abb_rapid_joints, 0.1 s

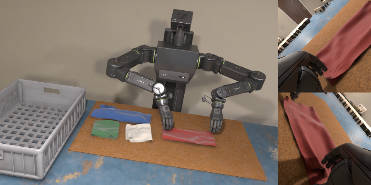R joints 85 33 -98 107 55 -55 51, 519 -16 24, 0 0 -100, 82 57 0, 42, tips 12 12 104, 18 67 105, 3 67 105, -10 67 102, -24 69 92. L joints 76 69 -91 128 39 -61 68, 487 230 29, 9 -1 -100, -99 8 -9, 46, tips 12 -10 105, 17 -69 105, 3 -68 105, -11 -69 102, -23 -71 92. Torso joints 620. Base. Camera 1856 -92 807, -91 -6 -41, -11 99 10
T_ROB_R: MoveAbsJ [85.4,32.7,-98.0,107.1,54.5,-55.0,51.5], vmax, fine, tool0;
T_ROB_R: g_MoveTo 42.4;
T_ROB_R: Set_thumb [12.4,12.0,104.2];
T_ROB_R: Set_index [17.9,67.1,105.0];
T_ROB_R: Set_middle [3.4,66.9,105.2];
T_ROB_R: Set_ring [-10.5,66.8,102.3];
T_ROB_R: Set_little [-23.6,68.7,91.7];
T_ROB_L: MoveAbsJ [76.3,68.8,-90.9,127.6,38.8,-61.0,67.7], vmax, fine, tool0;
T_ROB_L: g_MoveTo 46.4;
T_ROB_L: Set_thumb [12.2,-9.6,104.7];
T_ROB_L: Set_index [17.4,-68.8,105.0];
T_ROB_L: Set_middle [3.0,-68.3,105.1];
T_ROB_L: Set_ring [-10.6,-68.7,102.0];
T_ROB_L: Set_little [-22.8,-71.0,92.2];
Set_torso [619.8];
Set_base [0.0,0.0,0.0];

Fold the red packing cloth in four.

T_ROB_R: MoveAbsJ [85.8,32.8,-97.9,107.2,55.3,-54.9,50.7], vmax, fine, tool0;
T_ROB_R: g_MoveTo 43.4;
T_ROB_R: Set_thumb [12.3,11.2,104.2];
T_ROB_R: Set_index [18.0,68.0,105.0];
T_ROB_R: Set_middle [3.8,67.1,104.7];
T_ROB_R: Set_ring [-10.5,68.3,102.3];
T_ROB_R: Set_little [-23.6,70.2,91.7];
T_ROB_L: MoveAbsJ [76.6,69.1,-90.7,127.7,39.6,-60.7,66.9], vmax, fine, tool0;
T_ROB_L: g_MoveTo 46.2;
T_ROB_L: Set_thumb [12.2,-9.7,104.7];
T_ROB_L: Set_index [17.3,-69.2,105.2];
T_ROB_L: Set_middle [3.0,-68.4,105.1];
T_ROB_L: Set_ring [-10.8,-68.1,102.2];
T_ROB_L: Set_little [-22.7,-71.0,92.2];
